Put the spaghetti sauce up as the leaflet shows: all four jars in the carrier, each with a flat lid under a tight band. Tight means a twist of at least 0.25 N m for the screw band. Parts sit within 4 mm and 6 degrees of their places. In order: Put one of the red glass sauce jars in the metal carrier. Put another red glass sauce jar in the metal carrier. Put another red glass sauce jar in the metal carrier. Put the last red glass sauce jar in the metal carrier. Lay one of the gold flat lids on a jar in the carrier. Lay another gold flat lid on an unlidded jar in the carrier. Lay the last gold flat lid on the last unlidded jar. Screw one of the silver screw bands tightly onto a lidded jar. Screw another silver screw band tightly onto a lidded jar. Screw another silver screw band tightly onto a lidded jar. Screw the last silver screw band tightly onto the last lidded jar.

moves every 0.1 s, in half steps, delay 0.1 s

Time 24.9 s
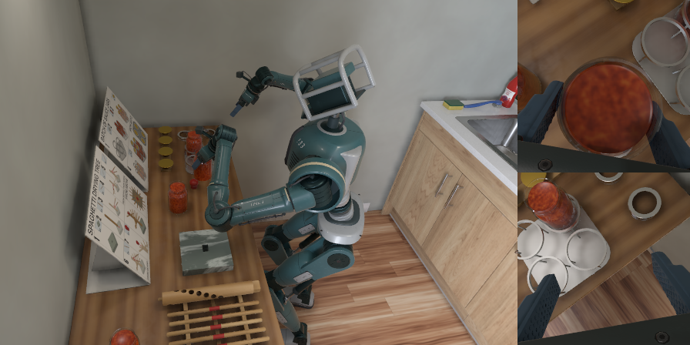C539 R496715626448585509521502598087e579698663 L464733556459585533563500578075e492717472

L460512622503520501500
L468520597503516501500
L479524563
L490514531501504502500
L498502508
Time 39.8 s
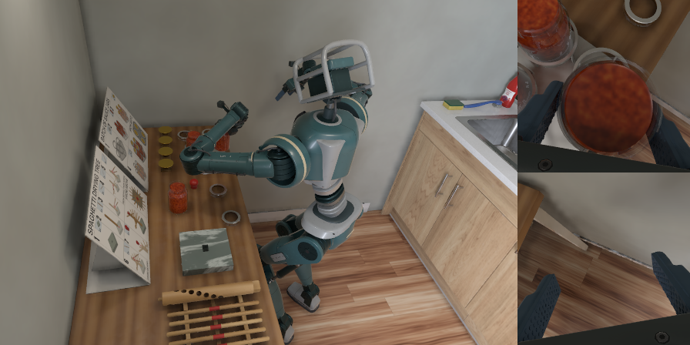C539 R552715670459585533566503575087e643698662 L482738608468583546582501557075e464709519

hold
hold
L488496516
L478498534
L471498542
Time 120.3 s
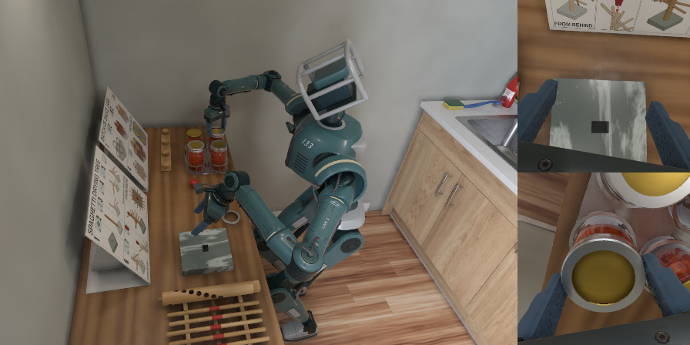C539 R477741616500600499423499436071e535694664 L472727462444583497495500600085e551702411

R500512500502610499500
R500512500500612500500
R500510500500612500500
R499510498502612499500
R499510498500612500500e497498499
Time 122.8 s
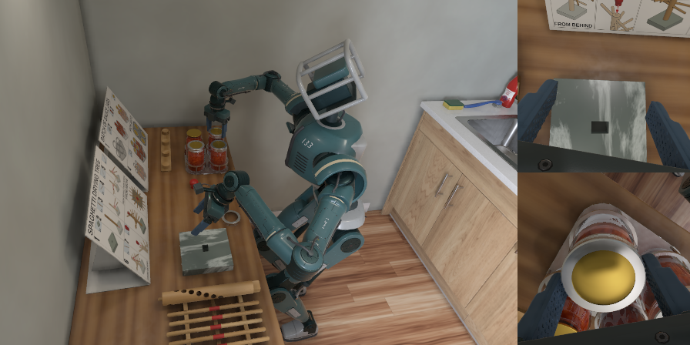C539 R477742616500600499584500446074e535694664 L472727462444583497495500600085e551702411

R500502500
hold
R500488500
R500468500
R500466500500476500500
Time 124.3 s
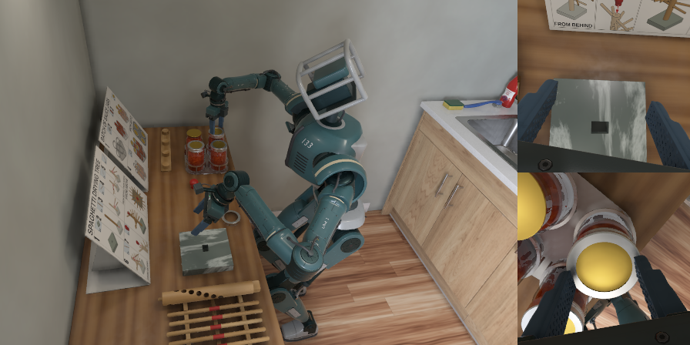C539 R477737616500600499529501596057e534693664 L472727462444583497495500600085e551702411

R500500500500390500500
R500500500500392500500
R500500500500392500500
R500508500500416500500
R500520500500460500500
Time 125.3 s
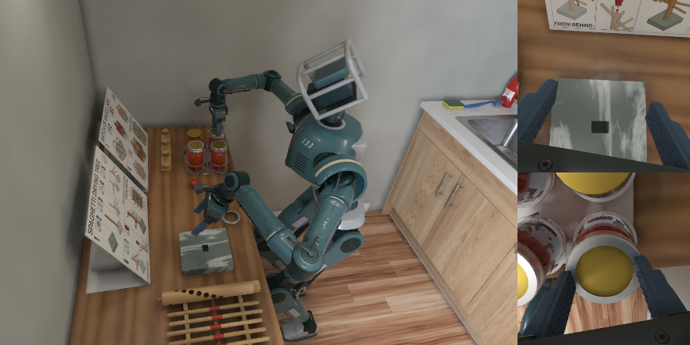C539 R477738616500600499482501598057e535693664 L472727462444583497495500600085e551702411

R501514502500596500500
R501514502501594497500
R502514499501594497500
R502514499500594500500
R502514499500594500500
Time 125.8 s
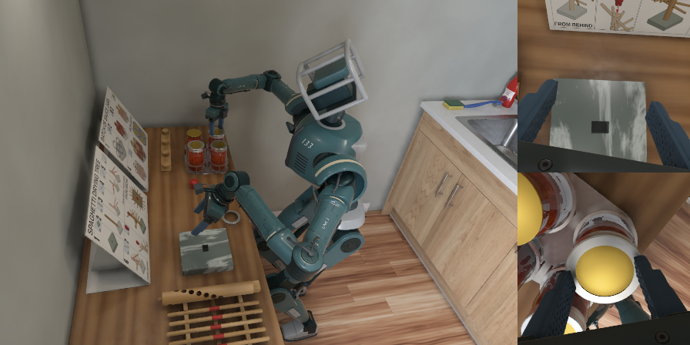C539 R477739616499600499564501577057e535694664 L472727462444583497495500600085e551702411

R502514499499596498500
R502512499499594498500
R502516499499582498500
R502524499499560498500
R502530499499544498500
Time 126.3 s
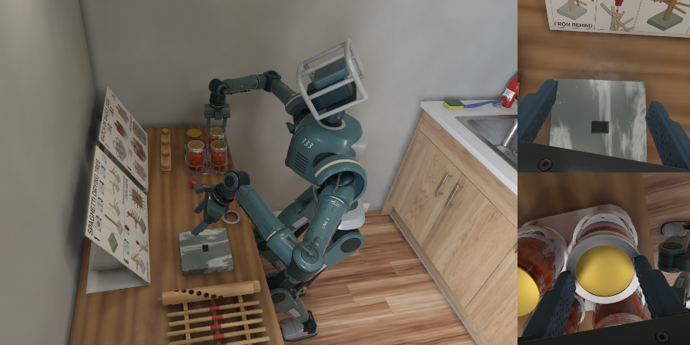C539 R477739616499600500599501516057e535694664 L472727462444583497495500600085e551702411

R502536499499538498500
R502538499499544498500
R500540500499556498500
R500540500499566498500e502496503
R501540502502568499500e506498503
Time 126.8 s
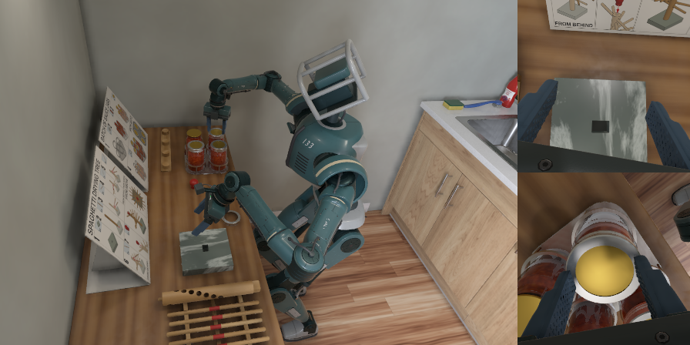C539 R477739616499600499595500467057e535693664 L472727462444583497495500600085e551702411

R501540502502554499500
hold
R500540500499510498500
hold
hold
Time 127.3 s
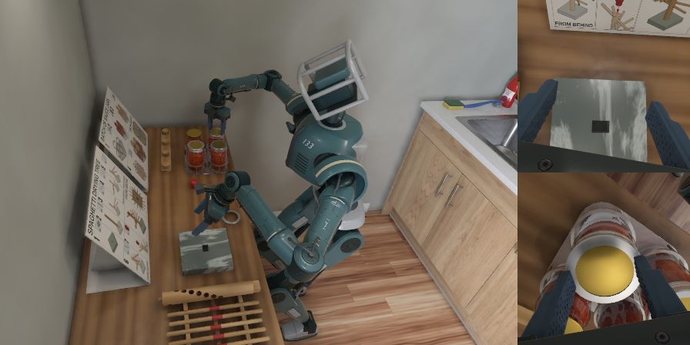C539 R477739616499600499585500447057e535693664 L472727462444583497495500600085e551702411

R500508500502500499500
R500478496502492499500
R506452471500460500500
R513444442500426500505
R517470421500402500500
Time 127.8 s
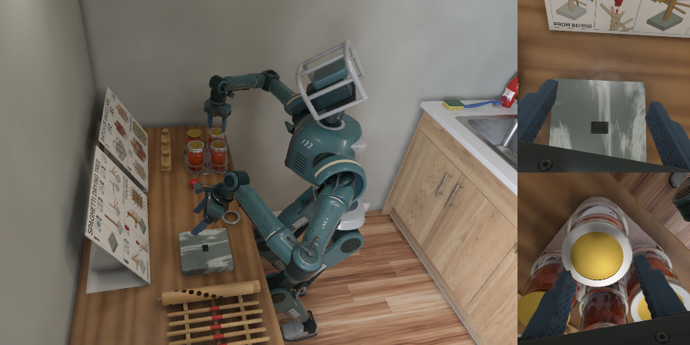C539 R479731610500600499597500474057e530693662 L472727462444583497495500600085e551702411

R519496408500390500510
R522514395500388500500
R524522385500390500514e428508447
R526526381500392500500e425508435
R528526380500394500504e424512424
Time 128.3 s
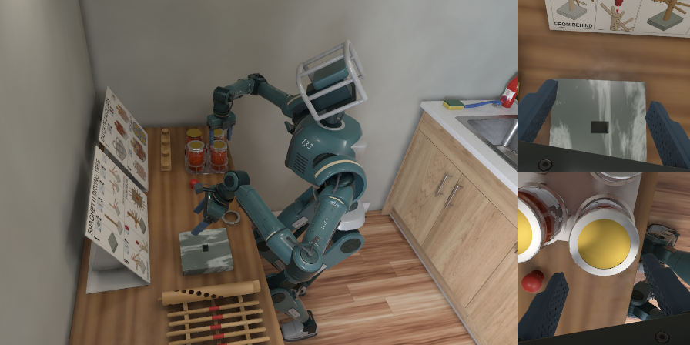C539 R485734581500600500572500570071e513695649 L471727462444583497495500600085e551702411

R528528377499394498500
R527530378500394500504
R523526380500396500500
R526528381500396500504
R525528379500394500500
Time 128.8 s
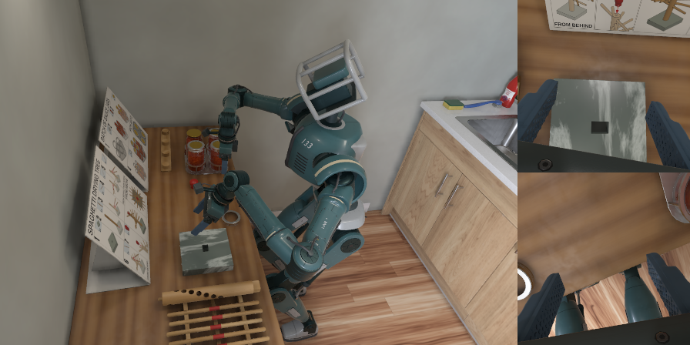C539 R492741552500600500490500599082e497699628 L472727462444583497495500600085e551702411

R526528381499394498505
R525530387499392498500
R521536393500388500500
R519546408500394500500
R516554424498404501500
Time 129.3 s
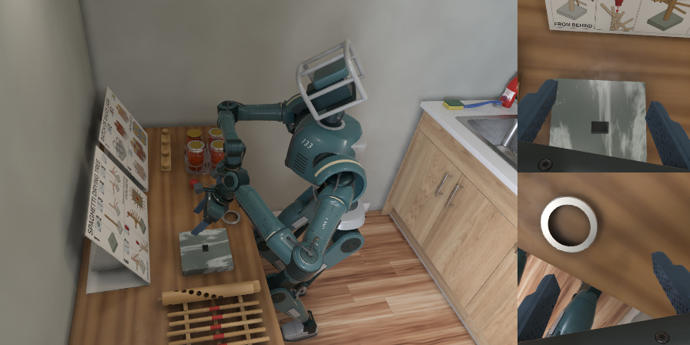C539 R500751519500600500406500534088e489703592 L472727462444583497495500600085e551702411

R509556448498424501500
R503552473500444500503
R499532491499470498500
R499512498
hold
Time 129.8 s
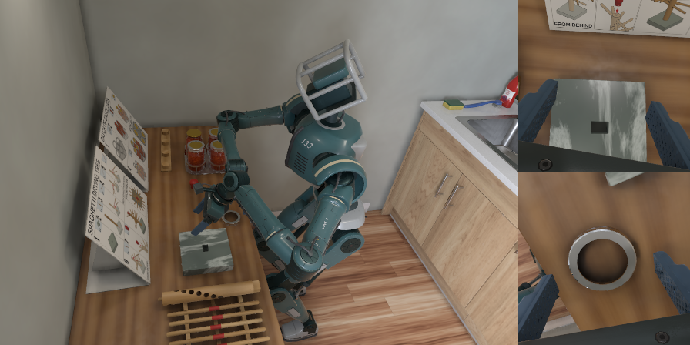C539 R502761511500600499400500490091e491707586 L472727462444583497495500600085e551702411

hold
hold
hold
R503522501
R505542501499500498500
R504544502
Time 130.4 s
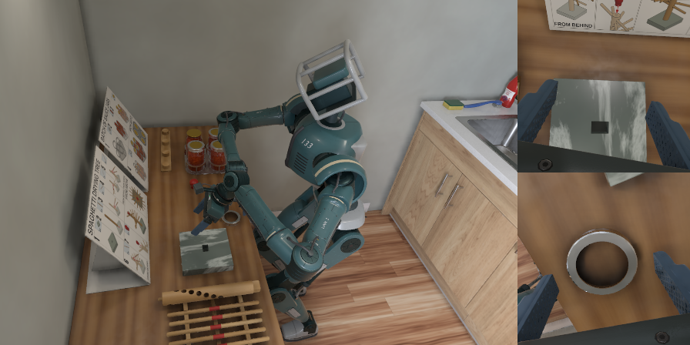C539 R502765511501600499400501491091e491709586 L472727462444583497495500600085e551702411

R501534502
R500520500
hold
hold
R500500500500500500469
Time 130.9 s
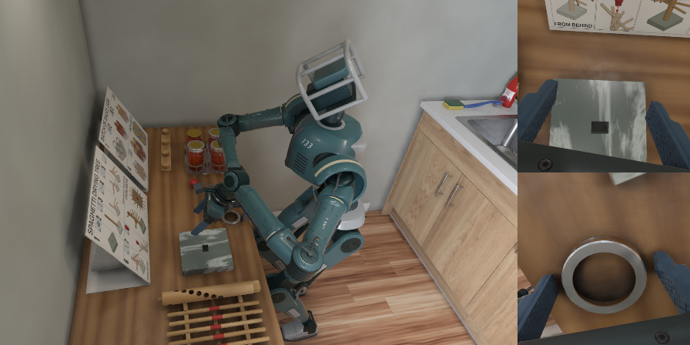C539 R502770511501600499400501491091e492711586 L472727462444583497495500600085e551702411

hold
hold
hold
hold
hold
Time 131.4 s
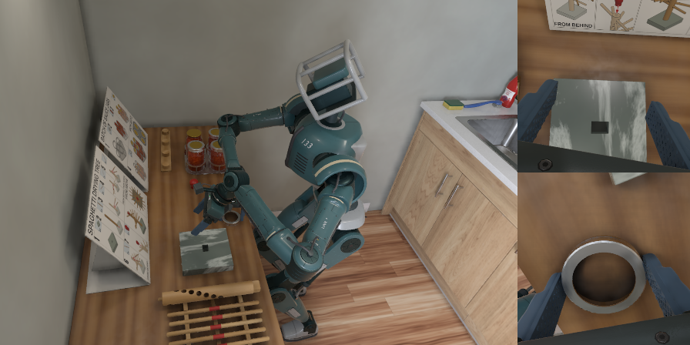C539 R502770511501600499400501491072e492711586 L472727462444583497495500600085e551702411

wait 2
R499468503500492500500
R496434509500482500500
R486416531500468500500
R473416557502458499500
R463428579501452497500
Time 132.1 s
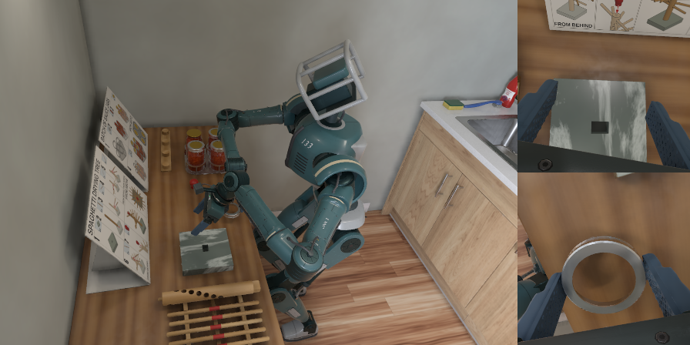C539 R501759514501600499403500477072e490705589 L472727462444583497495500600085e551702411

R457444594501450497500
R451458602502452499500
R449468603500456500500
R452474604500458500500
R452474604502458499500
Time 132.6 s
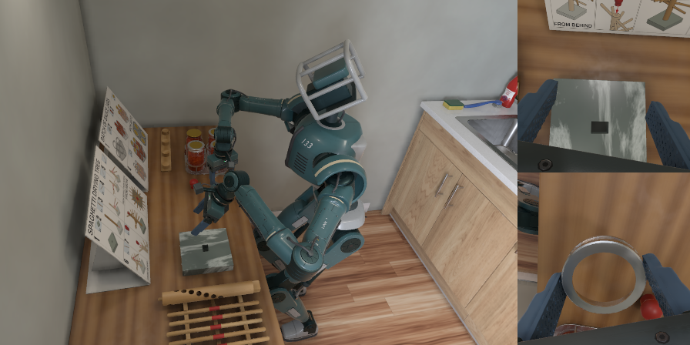C539 R487743542501600498425499434072e494695620 L472727462444583497495500600085e551702411

R450472605502460499500
R450472605502458499500
R450474605500458500500
R450474605500458500500
R451472607500458500500
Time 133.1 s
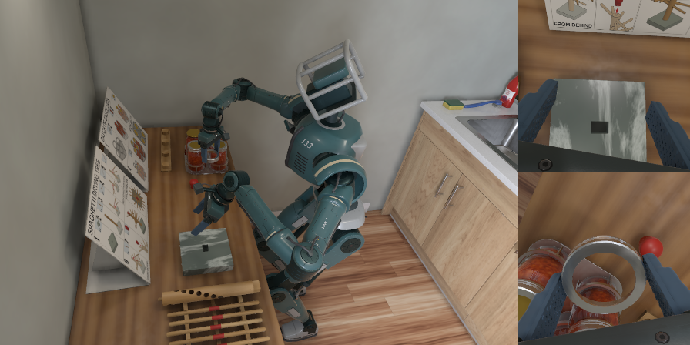C539 R474737568501600498452499412072e502693637 L472727462444583497495500600085e551702411

R452472604500458500500
R449474603502456499500
R451482602502454499500
R452496601500450500500
R456512595500448500500e519498521
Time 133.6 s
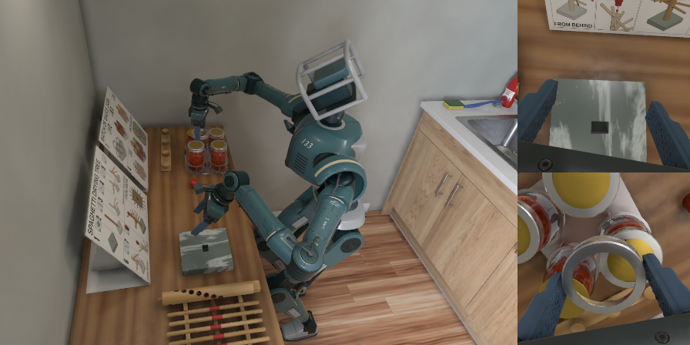C539 R460730597502600499491499400072e512691648 L472727462444583497495500600085e551702411

R470532564500458500500e512502514
R484542532501472502500
R494530510501486502500
hold
R500500500
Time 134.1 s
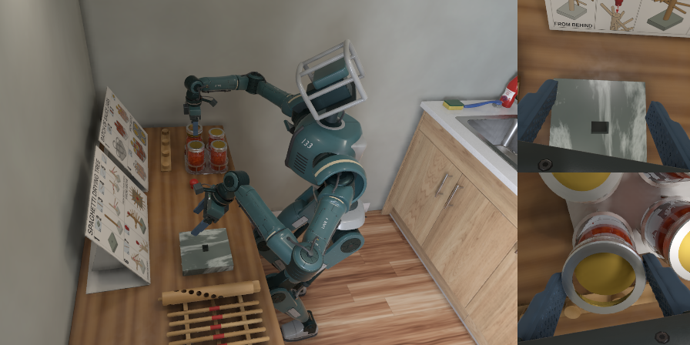C539 R453737612501600499523498403072e515692652 L472727462444583497495500600085e551702411

hold
R500500500500498500500
R498504497501486502500
R500508496501476502500
R500514496501482502500
R499520498
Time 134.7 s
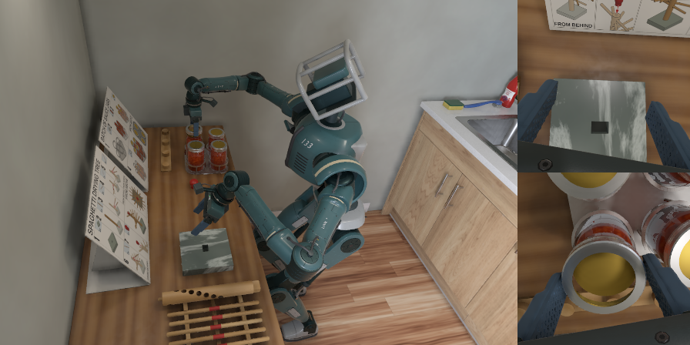C539 R453738611500600499534499406072e515693652 L472727462444583497495500600085e551702411

R500522500
R501522502
R500516500497500499500
hold
hold
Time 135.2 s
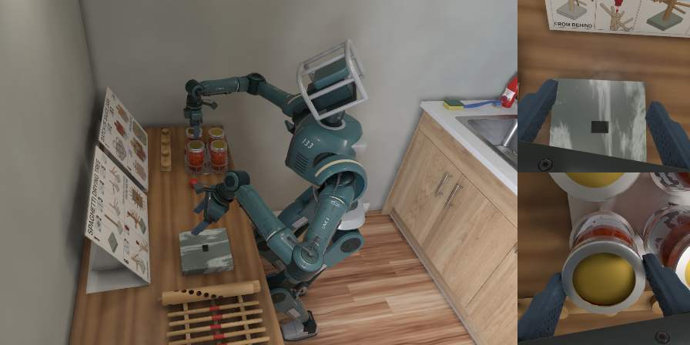C539 R453740611499600499535499406072e516694652 L472727462444583497495500600085e551702411

hold
R501514497500546500500
R501514497500592500500
R499514498499610498500
R500514500499610498500
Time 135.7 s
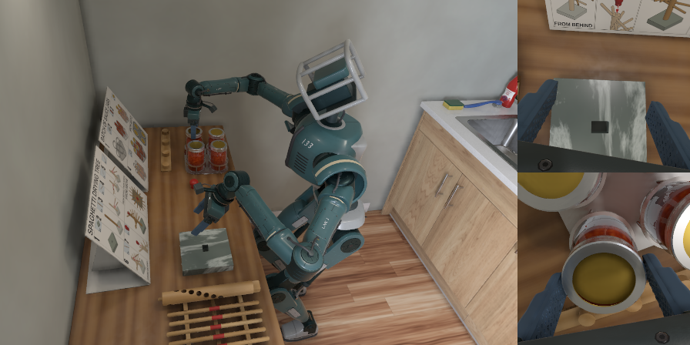C539 R453741611499600499492499400072e516694652 L472727462444583497495500600085e551702411

R500514500500610500500
R500514500500610500500e501496502
R500512500499610498500
R500512500499610498500
R500512500500610500500
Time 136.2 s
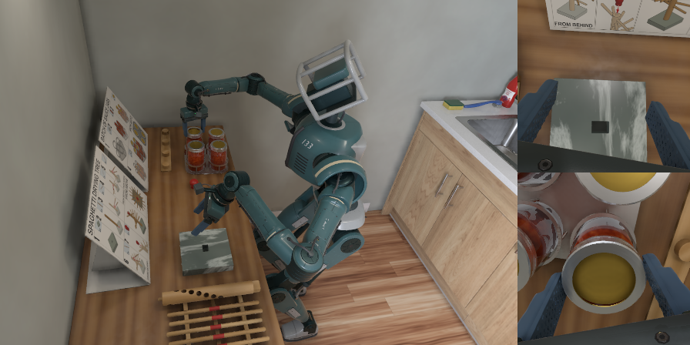C539 R453741611500600499411499455072e516694652 L472727462444583497495500600085e551702411

R501512502500610500500
R501510502500612500500
R503510501500610500500
R503510501500612500500
R503510501500610500500
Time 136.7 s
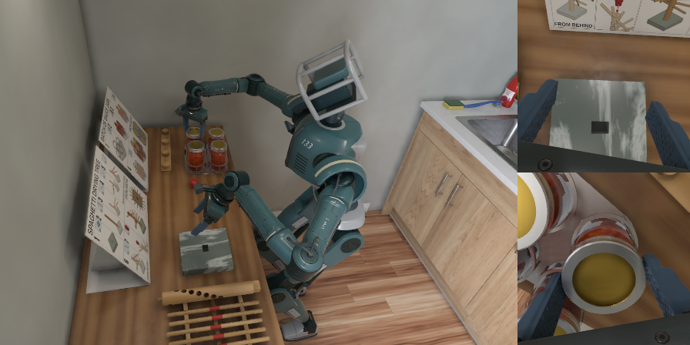C539 R453741611500600499415500553072e516694652 L472727462444583497495500600085e551702411

R500510500500612500500
R500510500500610500500e500500500
R500508500500610500500e501494502
R502508499500610500500
R501508497500612500500
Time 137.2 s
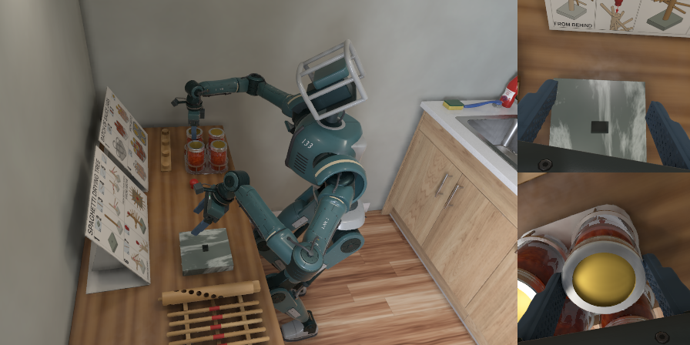C539 R453741611500600499512501599072e516694652 L472727462444583497495500600085e551702411

R501508497500612500500
R501506497500610500500
R501506497502610499500
R501506497500610500500
R501506497500610500500
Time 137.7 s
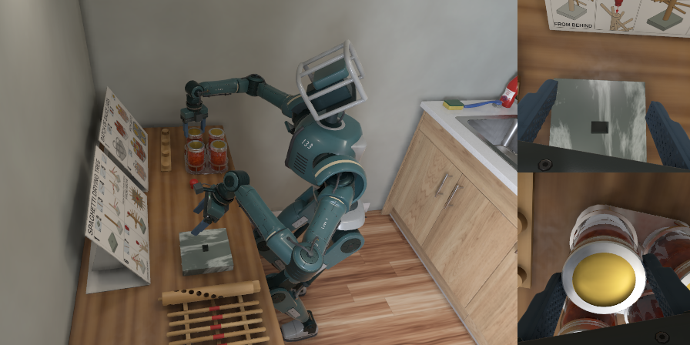C539 R453742611499600499591501541072e516695652 L472727462444583497495500600085e551702411

R501506497500612500500
R499506498500612500500e496496498
R499504498500612500500
R499504498500602500500
R499504498500564500500
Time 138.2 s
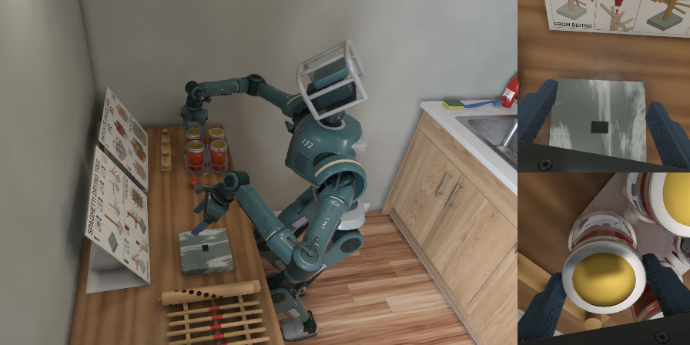C539 R453742611500600499583500445072e516695652 L472727462444583497495500600085e551702411

R499504498500524500500
hold
hold
R499504498500500500510
R499504498500500500508
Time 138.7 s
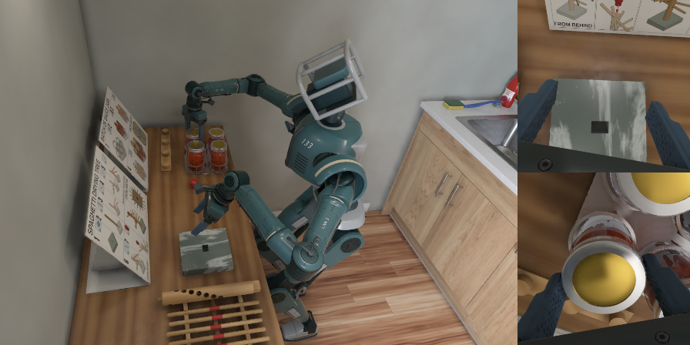C539 R453742611500600499577500436074e516695652 L472727462444583497495500600085e551702411

hold
hold
R500496500
R500478500
R500464500500494500500
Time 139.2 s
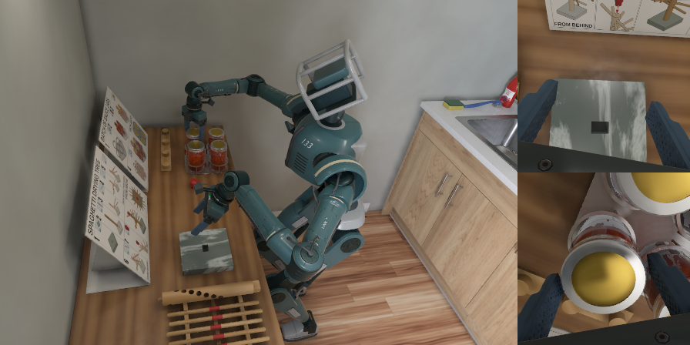C539 R453742611500600499577500436080e516695652 L472727462444583497495500600085e551702411

R500472500500456500500
R500490500500414500477
R500500500500394500500
R500502500500390500500
R500500500500394500500
